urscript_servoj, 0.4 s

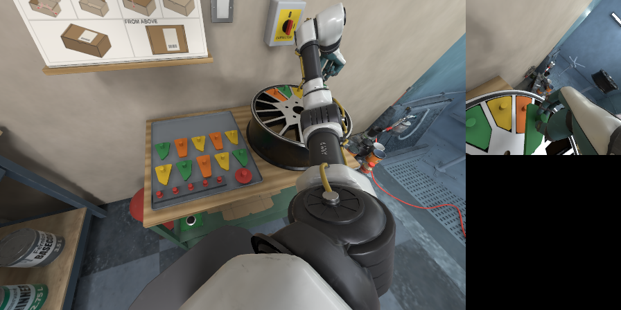R joints 58 60 59 1 -105 57, 354 -767 1060, 0 1 -100, -23 -97 0, 9, tips 15 34 124, 24 58 125, 6 59 125, -10 40 62, -20 38 55. Torso joints 281. Base. Head -40 49. Camera 93 -56 1371, 44 -42 -80, -63 -77 5
servoj([1.0080, 1.0411, 1.0252, 0.0255, -1.8319, 0.9917])
rq_move(231)
set_thumb([0.015, 0.034, 0.124])
set_index([0.024, 0.058, 0.125])
set_middle([0.006, 0.059, 0.125])
set_ring([-0.010, 0.040, 0.062])
set_little([-0.020, 0.038, 0.055])
set_torso([0.281])
set_base([0.000, 0.000, 0.0000])
set_head([-0.6905, 0.8508])

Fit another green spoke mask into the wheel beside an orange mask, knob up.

servoj([0.9489, 1.1143, 0.8039, 0.0712, -1.6449, 1.0673])
rq_move(255)
set_thumb([0.016, 0.045, 0.121])
set_index([0.023, 0.053, 0.123])
set_middle([0.006, 0.053, 0.123])
set_head([-0.6893, 0.8507])
